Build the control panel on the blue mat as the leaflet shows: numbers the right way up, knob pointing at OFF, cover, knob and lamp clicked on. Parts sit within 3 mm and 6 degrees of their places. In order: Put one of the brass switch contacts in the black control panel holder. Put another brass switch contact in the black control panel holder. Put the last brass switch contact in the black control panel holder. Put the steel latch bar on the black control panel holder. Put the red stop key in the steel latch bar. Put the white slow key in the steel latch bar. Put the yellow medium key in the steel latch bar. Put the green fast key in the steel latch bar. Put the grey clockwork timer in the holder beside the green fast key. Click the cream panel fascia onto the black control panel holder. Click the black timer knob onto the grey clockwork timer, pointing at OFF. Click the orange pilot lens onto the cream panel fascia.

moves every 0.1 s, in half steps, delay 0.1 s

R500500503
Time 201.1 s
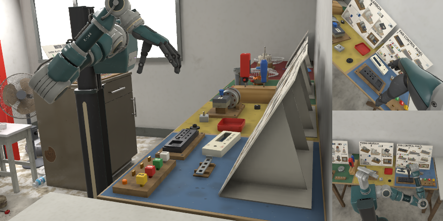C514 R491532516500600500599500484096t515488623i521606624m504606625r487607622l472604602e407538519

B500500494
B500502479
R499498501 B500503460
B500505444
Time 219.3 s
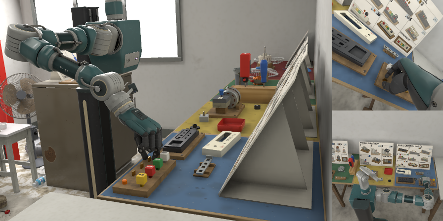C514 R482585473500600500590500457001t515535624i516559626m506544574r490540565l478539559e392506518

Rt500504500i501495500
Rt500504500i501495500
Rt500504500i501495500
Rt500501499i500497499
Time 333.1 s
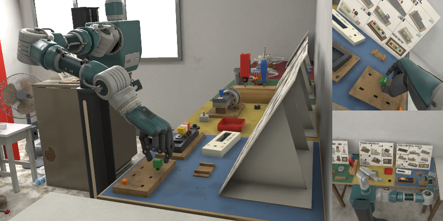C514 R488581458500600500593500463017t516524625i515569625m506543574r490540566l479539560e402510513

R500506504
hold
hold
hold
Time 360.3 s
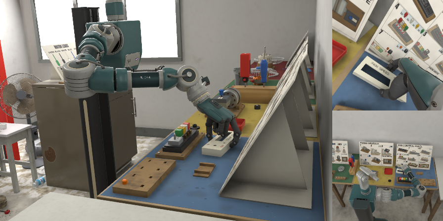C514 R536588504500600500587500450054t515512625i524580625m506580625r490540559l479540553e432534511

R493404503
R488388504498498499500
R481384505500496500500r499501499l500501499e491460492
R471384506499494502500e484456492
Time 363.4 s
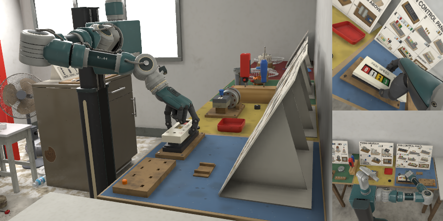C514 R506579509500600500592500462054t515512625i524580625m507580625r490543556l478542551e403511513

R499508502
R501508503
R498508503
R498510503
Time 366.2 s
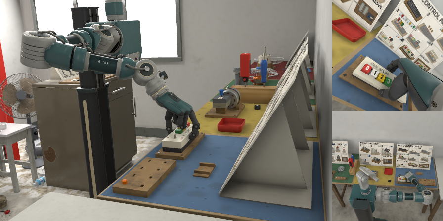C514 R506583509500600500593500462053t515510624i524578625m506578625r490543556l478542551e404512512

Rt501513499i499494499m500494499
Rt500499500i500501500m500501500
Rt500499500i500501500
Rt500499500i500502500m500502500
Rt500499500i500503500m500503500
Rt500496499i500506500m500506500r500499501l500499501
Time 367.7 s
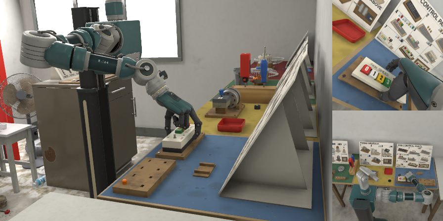C514 R506582509501600500593499462072t515503624i524590625m506590625r490540566l478540557e404512512

R498490503t500507500i500494500m500494500l501499502
R498474503t500512500i500488500m500489500
R503448507500498500500t500513500i500488500m500488500
R511424513500496500500t500500501i500489500m500489500
R524412531500488500500t500508500i500497500m500497500r500500499
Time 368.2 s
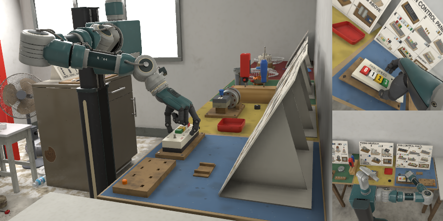C514 R506578509501600500593499462053t515512624i524580625m506580625r490540566l479539559e403510513

R537412550499482502500t500509499i500497500m500497499r500500498l500501498
R550422568499476502500t500503499i500498500m500498500r500500501l500501500
R560434578498474499500t500503500r500500501l500500501
R565446586498472499500t501514498i499492499m500493499r500500499l501500500
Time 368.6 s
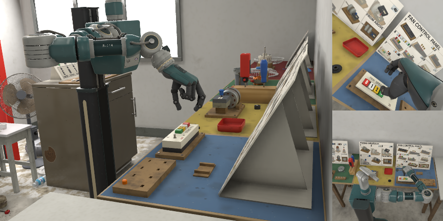C514 R513561518500600500596500473040t515520624i524574625m506575625r490540565l479539558e408514511

R569456591500474500500t500501500i500499500m500499500r500501500l500500501
R571466592500474500500t501507499i500496499m500496499r500500499l500500499e613540495
R573472593500474500500t500493501i501504501m500503501r500500501l500500501
R573478593498474499500t500496501
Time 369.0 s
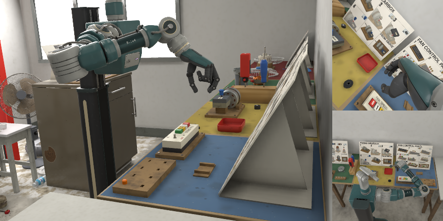C514 R528552535501600500600499491032t515524624i523570625m506571625r490540565l479539559e428524509

R572484594498474499500
R572488594498474499500i500501500
R572492594500474500500
R573498595500476500500
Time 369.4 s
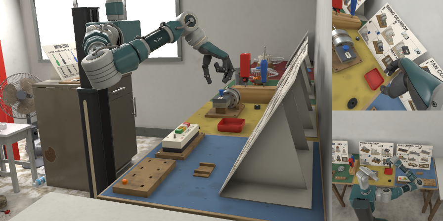C514 R543549553501600500600499509038t515521624i524573626m506573625r490540566l479539560e452529512

R573504595500476500500
R572506594498476499500
R572510594498474499500e586504551
R572516594499474497500e581502556
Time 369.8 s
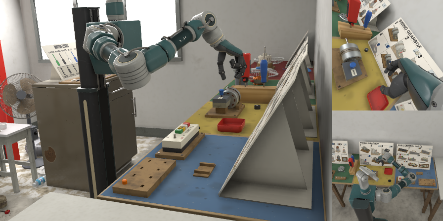C514 R558549571500600500597500526038t515520625i524573626m506573625r490540566l479539560e473532521

R571522592501476498500
R569528591501476498500
R570534589499476497500
R569544588499476497500
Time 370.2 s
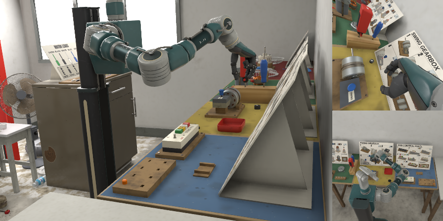C514 R574554592500600500589500545038t515520625i524573626m506573625r490540566l479539560e493533537

R566554581498478499500
R558566574500480500500
R551580563501482498500
R538584549501486498500
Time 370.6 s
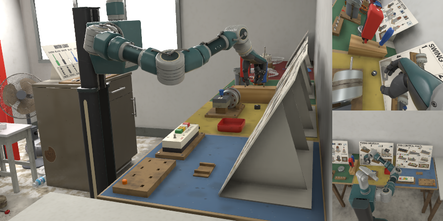C514 R586564606500600499583501556038t515520625i524573626m506573625r490540566l479539560e501535548

R525578532
R511564516
R504546505
R499526502
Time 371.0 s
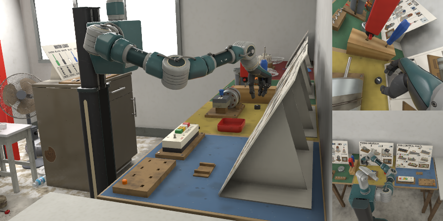C514 R592581613500600499579501562038t515520625i524573626m506573625r490540566l479539560e504542558

R499514502
R499508502
hold
hold
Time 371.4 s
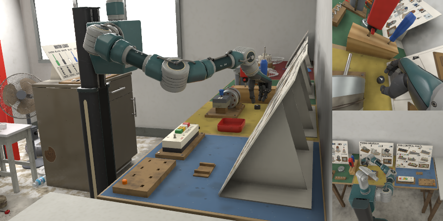C514 R592584613500600500579500561038t515520625i524573626m506573625r490540566l479539560e503543558

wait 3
R498500503
R498504503
R499506506
R499508506
R499508506
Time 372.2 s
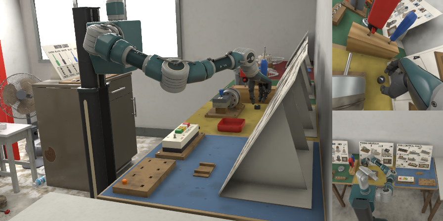C514 R592585613500600500579500561038t515520625i524573626m506573625r490540566l479539560e503544558

R497508505500498500500
R497508505
R498508503e500498500
R499510502
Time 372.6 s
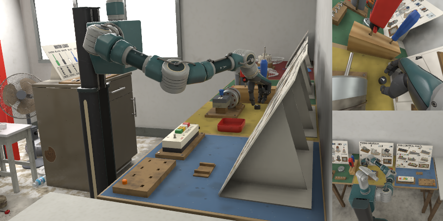C514 R592586614500600500578500562038t515520625i524573626m506573625r490540566l479539560e503544559

R500510500
R499512502
R498510503
R498508503
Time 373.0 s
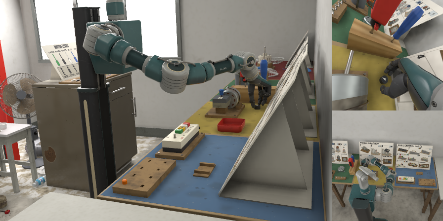C514 R592589614500600500578500562038t515520625i524573626m506573625r490540566l479539560e503545559

hold
hold
hold
Rt500504500i500496500m500497500
Rt500506500i500494500m500495500
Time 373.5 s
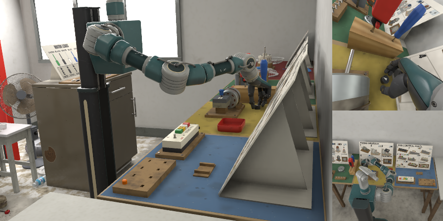C514 R592590614500600500578500562038t515520625i524573626m506573625r490540566l479539560e503545559

Ri500494500m500495500
Rt500505500i500494500m500495500
Rt500504500i500494500m500495500
Rt500505500i500494500m500495500
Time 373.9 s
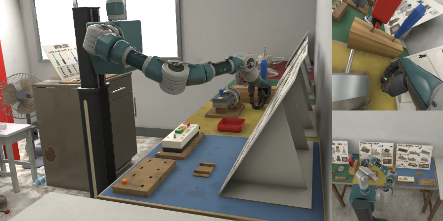C514 R592590614500600500578500562026t515526625i524567626m506568625r490540566l479539560e503545559

Rt500505500m500495500
Rt500500499i500499500m500497500
Rt501512497i499493498m500495498r500500499l500500499
Rt502524492i498487496m500490495r500500497l500500497
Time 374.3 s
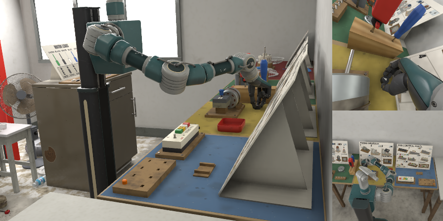C514 R592590614500600500578500562021t515528625i524563626m506564626r490540566l479539560e503545559

Rt502525492l501500497
Rt502522493r500500497
Ri497489496m499490496r500500497l501501498
Rt503522492l500500498
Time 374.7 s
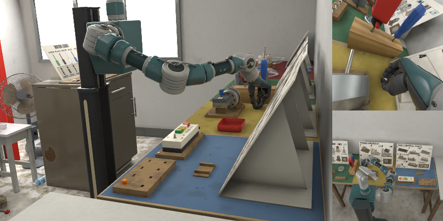C514 R592590614500600500578500562018t515530624i525561626m506563625r490540563l479539557e503545559

Rt503523491i497488495m499489495r500500497l500500498
Rt503524491r500500497l500500498
R499490502i498487495l500501498
R499476502t503524491r500501497l500501498
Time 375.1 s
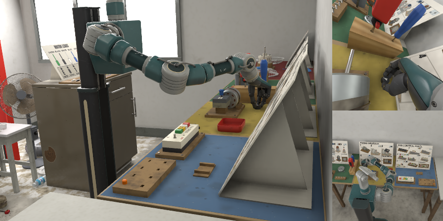C514 R592590614500600500578500562018t515530624i524562625m505563625r490540560l479540554e503545559

R495458497501504498500t503525491i498486495m500488495l500501498
R487446490501512498500t503526490
R475442471500526500500r499501499l500501499
R457446451500544500500t503527490i497486495l500501499
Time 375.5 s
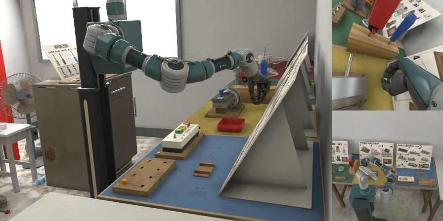C514 R591583613501600500580499559017t515530624i524562625m505563625r491541557l478541552e503543556

R440454429502558501500t504529488i497484494m500486493r499501499
R431462417502562501500r500502499
R431470412500562500500e445498432
R431478412499562502500m500486494e446494438
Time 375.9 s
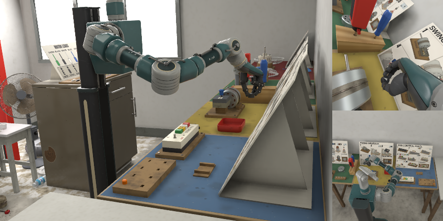C514 R581573600501600501596499528017t515531624i525561625m505563625r490542556l478542551e494542543

R430482411499560502500
R428486410501558503500
R428488410501558503500
R428490410499558502500
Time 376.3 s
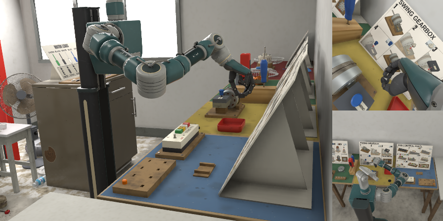C514 R567569582501600500599499486017t515531624i525561625m506563625r490543556l478542551e483542531

R428490410499556502500
R429492408499556502500
R429494408501556503500e442492465
R429496408501556503500e442490468
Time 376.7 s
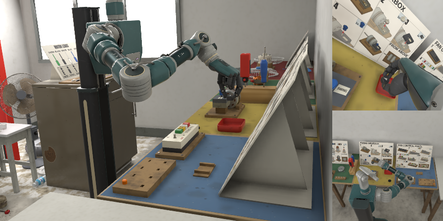C514 R552566563502600500586499449017t515531624i525561625m506563625r490543556l478542551e471542523

R429496408501556503500e441488469
R428500410498556503500
R427500407498556503500
R427502407501556503500
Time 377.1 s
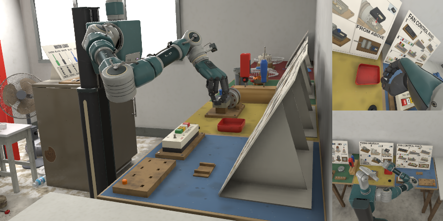C514 R538566545501600500560499420017t515531624i525561625m506563625r490543556l478542551e459540517

R427502407501556503500e436474475
R428504410501556503500e437462474
R429502408499556502500e438464479
R429506408499558502500e439476485
